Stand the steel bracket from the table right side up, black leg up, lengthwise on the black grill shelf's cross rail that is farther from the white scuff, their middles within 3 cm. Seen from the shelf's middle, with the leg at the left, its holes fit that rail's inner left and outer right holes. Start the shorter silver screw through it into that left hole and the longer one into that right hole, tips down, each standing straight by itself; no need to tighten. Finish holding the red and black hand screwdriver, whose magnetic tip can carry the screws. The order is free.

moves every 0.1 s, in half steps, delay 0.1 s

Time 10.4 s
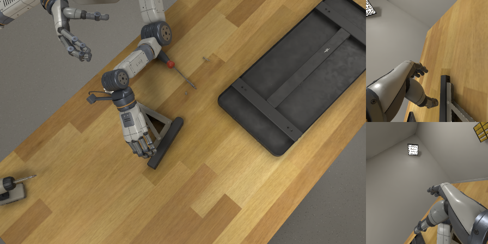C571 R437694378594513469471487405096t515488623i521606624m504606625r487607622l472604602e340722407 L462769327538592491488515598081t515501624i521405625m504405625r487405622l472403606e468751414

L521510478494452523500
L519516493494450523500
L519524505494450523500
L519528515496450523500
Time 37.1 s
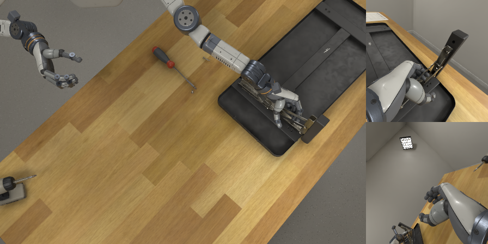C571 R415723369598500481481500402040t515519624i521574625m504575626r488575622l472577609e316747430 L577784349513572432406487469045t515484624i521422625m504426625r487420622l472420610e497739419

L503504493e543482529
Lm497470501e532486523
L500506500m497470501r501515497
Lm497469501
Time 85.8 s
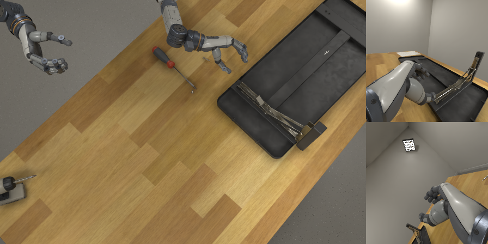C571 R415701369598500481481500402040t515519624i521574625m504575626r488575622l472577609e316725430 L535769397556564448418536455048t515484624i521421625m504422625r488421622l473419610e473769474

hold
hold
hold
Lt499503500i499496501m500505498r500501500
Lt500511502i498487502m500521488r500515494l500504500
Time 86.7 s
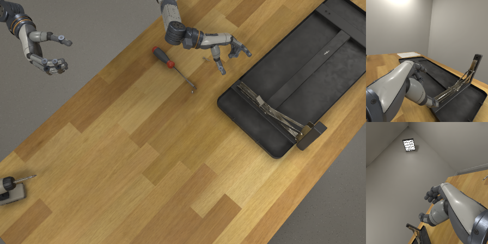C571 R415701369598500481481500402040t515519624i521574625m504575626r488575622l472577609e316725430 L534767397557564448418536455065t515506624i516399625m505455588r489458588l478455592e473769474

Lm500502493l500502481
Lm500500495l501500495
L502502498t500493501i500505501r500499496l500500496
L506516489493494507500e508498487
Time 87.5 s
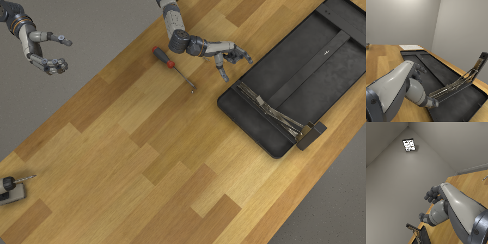C571 R415701369598500481481500402040t515519624i521574625m504575626r488575622l472577609e316725430 L538774392555564447420523445056t515501624i515405625m506457575r490460566l478461560e475768468

L516538475483484519500t500488488i500512487e502494463
L518538477485484517500t501489483i501511484e504492465
L517538479486486514500t501491487i501508491
L512532484490490512500i500503495
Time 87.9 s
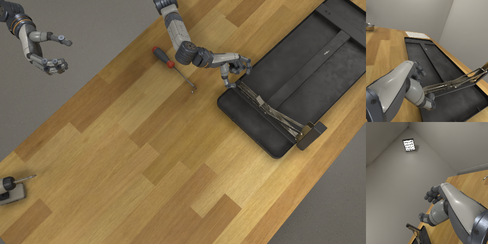C571 R415701369598500481481500402040t515519624i521574625m504575626r488575622l472577609e316725430 L541782387554564445425506434032t516486611i516422610m506457575r490460566l478461560e475767460

L508528489t500497498i500502499
L507524493i501503500m500500499
L505524495500500500500t500497500i501506499m500500498r500500498l501499498
L503522495t500499500i500501500m500500499r500500499l501500500
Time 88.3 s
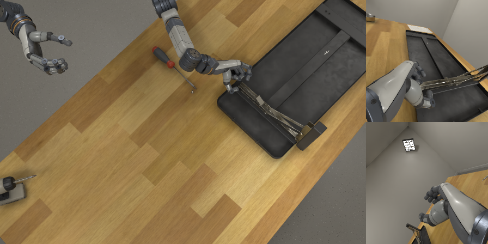C571 R415701369598500481481500402040t515519624i521574625m504575626r488575622l472577609e316725430 L543789385553565445428500431026t516482607i517426608m506457574r490460566l478461560e475766456

L503522495i499498500m500500501r500500501
Lm500500501r500500501
L502506498
Lm500500501
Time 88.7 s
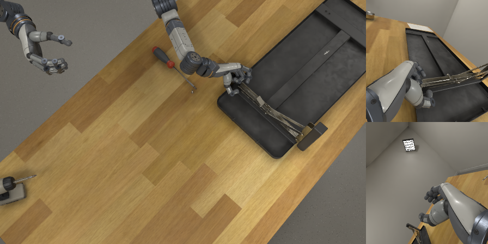C571 R415701369598500481481500402040t515519624i521574625m504575626r488575622l472577609e316725430 L544792384553565445428500431025t516481607i516425607m506457574r490460566l479461560e475766455

hold
hold
L498500502
L495500505
L495506505
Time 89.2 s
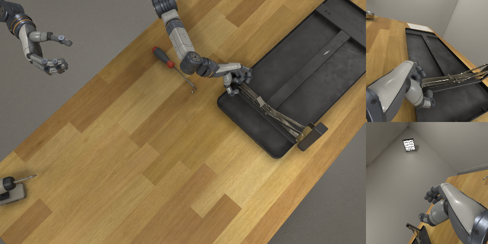C571 R415701369598500481481500402040t515519624i521574625m504575626r488575622l472577609e316725430 L543792384553565445428500431025t516481607i516425607m506457575r490460566l479461560e475766455

L497508505
L498508502
hold
hold
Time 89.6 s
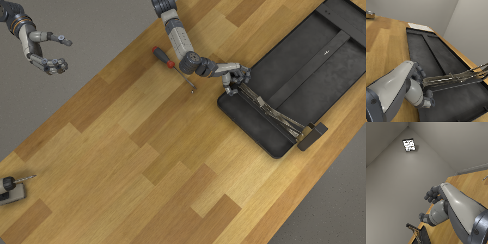C571 R415701369598500481481500402040t515519624i521574625m504575626r488575622l472577609e316725430 L543794385553565445428500431025t516481607i516425607m506457575r490460566l479461560e474766456

Lt501494500i501506500
Lt501493500i501503500
Lt501491497i502509497m500500498r500500498l500499498
Lt501484494i503516493m500500497r500500497l500500497
Lt502478490i504521489m500500497r500500497l501500497
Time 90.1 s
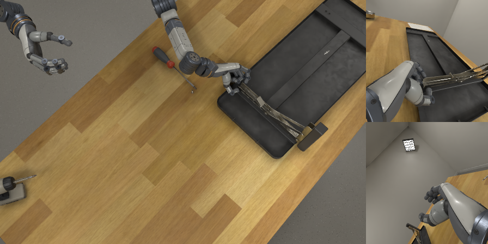C571 R415701369598500481481500402040t515519624i521574625m504575626r488575622l472577609e316725430 L543794385553565445428500431016t517474606i517430607m506457574r490460566l479461559e474766456

Lt502481492i503516492m500500497r500500497l501500497
Lt502481491i502518491m500500497r500500497
Lt501481490i498519491m500500497r500500497l500500498
Lm500500497r500500497l500500498
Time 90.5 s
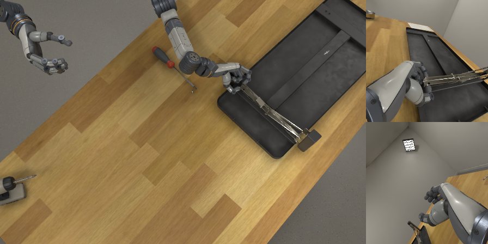C571 R415701369598500481481500402040t515519624i521574625m504575626r488575622l472577609e316725430 L543793385553565445428500431008t517469606i523436605m506457570r490460562l479461556e474766456

Lt502485492i502517491m500500497l500500498
Lt500488493i498513493m500500497r500499497l500499498
Lt500492495i496509495m500500497l500499498
Lt501494496i495506497m500500497r500499498
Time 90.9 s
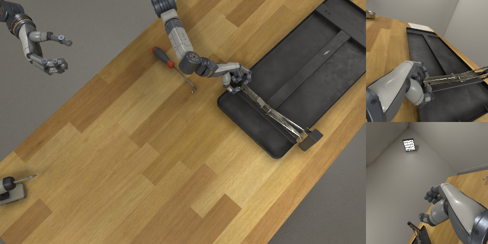C571 R415701369598500481481500402040t515519624i521574625m504575626r488575622l472577609e316725430 L543793385553564445428500431007t518469606i524437607m506457566r490460559l479460553e474766456

L500502500498500502500t501498499i499504498m500499498l500499499
L502502502495500505500t501500499i500503498m500499498r499499499l500499499
L502500502491500508500t501501500i500502499m500499499
L502500502491500510500m500499500r499498500
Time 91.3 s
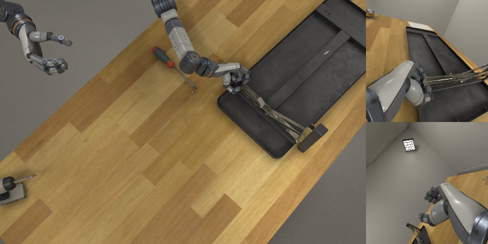C571 R415701369598500481481500402040t515519624i521574625m504575626r488575622l472577609e316725430 L543794385552564444428498431008t518469605i518436607m506456563r490459557l478459552e474766456

L500500502493500509500t500499500m500500501r500499500l500500501
L500500502491500508500t500498499i500503499
L502500500493500505500t500497498l500499500
Lt500495498i500506498m500500499r500499499
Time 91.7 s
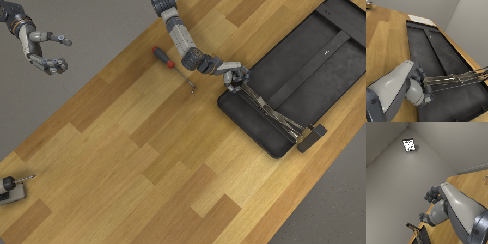C571 R415701369598500481481500402040t515519624i521574625m504575626r488575622l472577609e316725430 L543794385547564439428488432010t518470606i518436607m506455564r490457557l478459552e474767458

Li501506498
hold
hold
Lt500498499i500503499
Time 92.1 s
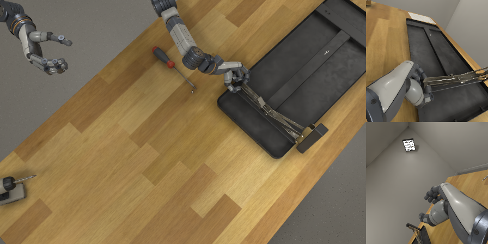C571 R415701369598500481481500402040t515519624i521574625m504575626r488575622l472577609e316725430 L543794385547564439428488431009t518470606i518436607m506455563r490457556l478458551e474767458

Lt501500500i499500500
Lt500502500i500498500
Lt500505500i500496500
Lt499510501i499490500m500501503r500501502l500501501
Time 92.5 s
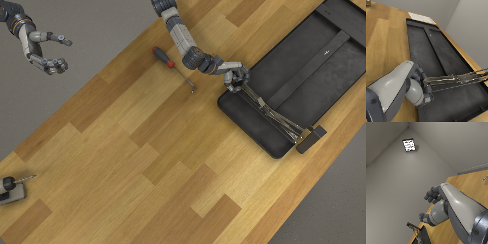C571 R415701369598500481481500402040t515519624i521574625m504575626r488575622l472577609e316725430 L543794385547564439428488432010t518471606i518435607m506455563r490457556l478458551e474767458

Lt499510501m500501506r500503507l501503503
Lt499506500i499495500m500500507r500502505l500501503
Lm500500506r500503507l501501505
Lm500500505r500502507l501501504
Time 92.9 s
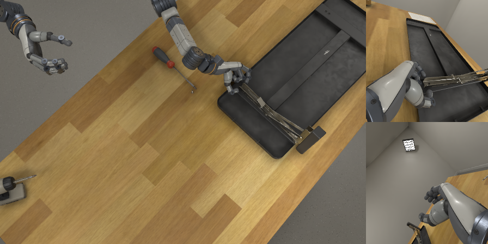C571 R415701369598500481481500402040t515519624i521574625m504575626r488575622l472577609e316725430 L543794385547564439428487431025t517481607i517426607m506456568r490459561l478460554e474767458

Lm500500504r500500507l500500503
Lr500499506l500500502
Lr500499504
Ll501501502
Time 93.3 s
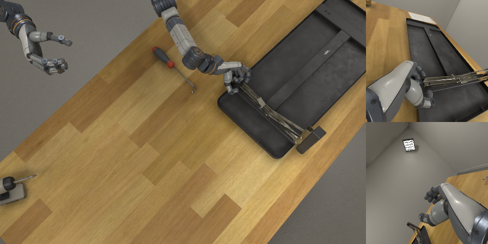C571 R415701369598500481481500402040t515519624i521574625m504575626r488575622l472577609e316725430 L543794385547564439428487431025t517481606i516426607m506456574r490460569l478460558e474767458

L500492500t500502500i500497500r500499500
L496474503
L498458502t499504502i499495502r500499498
L502446498r500499497e513496494
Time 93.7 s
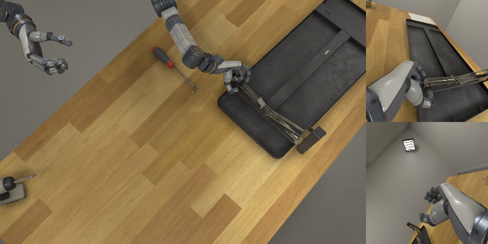C571 R415701369598500481481500402040t515519624i521574625m504575626r488575622l472577609e316725430 L543791385547564439428487431027t517482606i516424607m506456574r490460570l479461560e474767458

L509440492t499505505i499496505r500500498
L512434488r500500498
L511448490
L505474495r500501498
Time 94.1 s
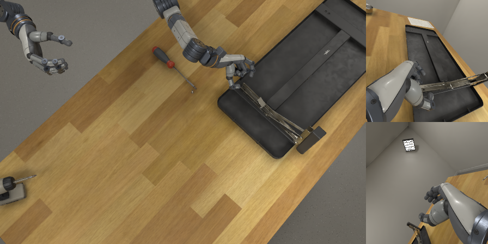C571 R415701369598500481481500402040t515519624i521574625m504575626r488575622l472577609e316725430 L544778384547564439428487432035t515488611i515419612m506456574r490459568l479461560e476765454

hold
hold
hold
Lt500502503i500497504m500500505r500500501
Lt501508509i501489510m499499521r500502512l500501504
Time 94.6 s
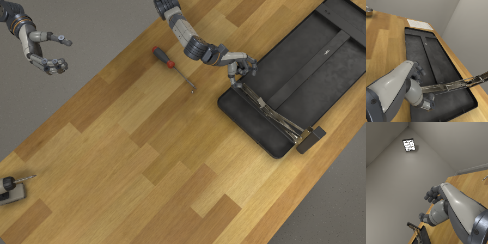C571 R415701369598500481481500402040t515519624i521574625m504575626r488575622l472577609e316725430 L545775383547564439428487431036t516488612i515418613m506456574r490460566l479461560e477765453

Lt502516511i503481511m498472544r498488541l501500525
Lt500520508i505481507m498446545r497461553l497477545
Lt499515503i505491503m499447528r496435540l492442539
Lt500507500i503496500m500463507r499451517l492440518
